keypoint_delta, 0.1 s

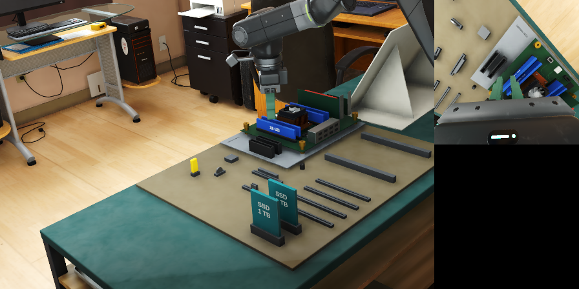R 81 562 1338, 0 100 0, 2 0 100, 16. Base. Camera 670, -4 43 90, 100 10 0

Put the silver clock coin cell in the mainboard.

R469506474506500500495500500 B500500500
